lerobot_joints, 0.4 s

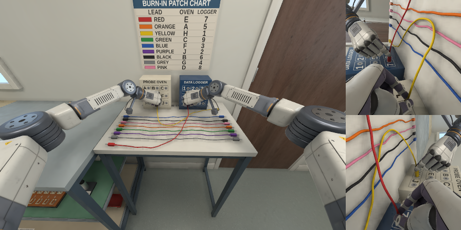R joints 96 30 -95 67 117 -38 -85, 753 -91 56, 70 7 -71, -9 100 0, 0, tips 18 39 124, 17 56 125, 6 44 66, -10 42 59, -22 41 54. L joints 91 30 -87 65 114 -43 -89, 756 97 54, 70 -9 -71, 13 99 0, 0, tips 19 -39 123, 17 -55 125, 6 -45 64, -10 -43 57, -22 -41 51. Torso joints 519. Base. Head 0 34. Camera 132 0 400, 83 0 -56, 0 -100 0
{"right_j1.pos": 95.6, "right_j2.pos": 30.4, "right_j3.pos": -94.6, "right_j4.pos": 66.8, "right_j5.pos": 117.0, "right_j6.pos": -38.0, "right_j7.pos": -85.4, "right_grip.pos": 0, "right_thumb_x.pos": 18.2, "right_thumb_y.pos": 39.3, "right_thumb_z.pos": 123.7, "right_index_x.pos": 16.9, "right_index_y.pos": 55.6, "right_index_z.pos": 125.5, "right_middle_x.pos": 6.4, "right_middle_y.pos": 44.0, "right_middle_z.pos": 66.5, "right_ring_x.pos": -10.3, "right_ring_y.pos": 41.9, "right_ring_z.pos": 59.1, "right_little_x.pos": -21.6, "right_little_y.pos": 41.1, "right_little_z.pos": 53.7, "left_j1.pos": 91.2, "left_j2.pos": 30.4, "left_j3.pos": -86.7, "left_j4.pos": 64.7, "left_j5.pos": 113.6, "left_j6.pos": -43.0, "left_j7.pos": -88.7, "left_grip.pos": 0, "left_thumb_x.pos": 19.1, "left_thumb_y.pos": -39.2, "left_thumb_z.pos": 123.4, "left_index_x.pos": 17.1, "left_index_y.pos": -55.3, "left_index_z.pos": 125.3, "left_middle_x.pos": 6.4, "left_middle_y.pos": -44.9, "left_middle_z.pos": 64.1, "left_ring_x.pos": -9.7, "left_ring_y.pos": -42.6, "left_ring_z.pos": 57.0, "left_little_x.pos": -21.9, "left_little_y.pos": -41.3, "left_little_z.pos": 51.4, "t1.pos": 519.3, "forward.pos": 0.0, "left.pos": 0.0, "turn_left.pos": 0.0, "pan.pos": 0.1, "tilt.pos": 34.3}

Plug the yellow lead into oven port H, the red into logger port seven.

{"right_j1.pos": 97.3, "right_j2.pos": 31.1, "right_j3.pos": -96.9, "right_j4.pos": 68.6, "right_j5.pos": 117.5, "right_j6.pos": -36.4, "right_j7.pos": -84.2, "right_grip.pos": 0, "right_thumb_x.pos": 15.2, "right_thumb_y.pos": 39.1, "right_thumb_z.pos": 123.7, "right_index_x.pos": 16.9, "right_index_y.pos": 52.9, "right_index_z.pos": 124.6, "right_middle_x.pos": 6.4, "right_middle_y.pos": 43.9, "right_middle_z.pos": 68.5, "right_ring_x.pos": -10.3, "right_ring_y.pos": 41.4, "right_ring_z.pos": 60.6, "right_little_x.pos": -20.6, "right_little_y.pos": 40.1, "right_little_z.pos": 54.7, "left_j1.pos": 92.6, "left_j2.pos": 31.3, "left_j3.pos": -88.8, "left_j4.pos": 66.6, "left_j5.pos": 114.0, "left_j6.pos": -41.2, "left_j7.pos": -87.5, "left_grip.pos": 0, "left_thumb_x.pos": 16.1, "left_thumb_y.pos": -43.2, "left_thumb_z.pos": 122.4, "left_index_x.pos": 17.8, "left_index_y.pos": -47.5, "left_index_z.pos": 122.8, "left_middle_x.pos": 6.4, "left_middle_y.pos": -44.9, "left_middle_z.pos": 63.9, "left_ring_x.pos": -9.9, "left_ring_y.pos": -42.1, "left_ring_z.pos": 57.7, "left_little_x.pos": -21.3, "left_little_y.pos": -41.3, "left_little_z.pos": 52.1, "t1.pos": 518.4, "forward.pos": 0.0, "left.pos": 0.0, "turn_left.pos": 0.0, "pan.pos": -0.1, "tilt.pos": 34.4}
